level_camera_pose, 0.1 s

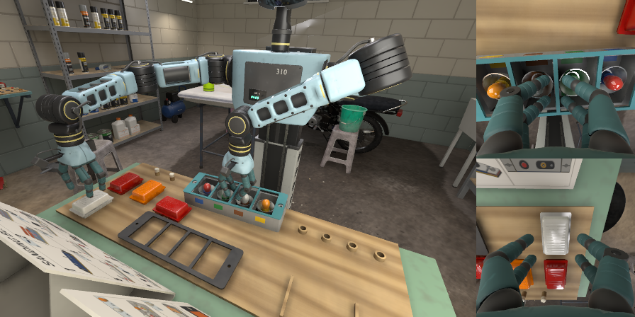R -417 380 525, 0 100 0, -91 0 42, 63, tips 19 -40 131, 19 40 131, -19 40 131, -19 -40 131. L 10 398 548, -3 100 4, -90 -4 43, 17, tips 19 17 131, 19 -16 131, -19 -16 131, -19 17 131. Base. Camera 464, 2 47 89, 100 -4 0
R396595381500600500409500542063t500500500i500500500m500500500r500500500 L502599387497600504410496543017t500500500i500500500m500500500r500500500 B500500500

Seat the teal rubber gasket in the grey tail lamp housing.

L503600388502600508408499540017
